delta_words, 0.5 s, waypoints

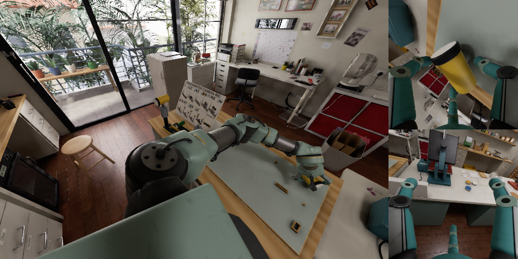R 443 393 -482, 83 29 47, 41 26 -88, 142, tips 0 -82 147, 71 41 147, -71 41 147. L 574 597 332, 58 81 9, -80 58 -12, 90, tips 0 53 147, 46 -27 146, -45 -27 147. Base. Head 66 41. Camera 672, 0 66 75, 100 0 0

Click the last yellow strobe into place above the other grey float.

R right 0 L right 0 tipaway 0 close 23t500487500i491505500m510506500 B500500500
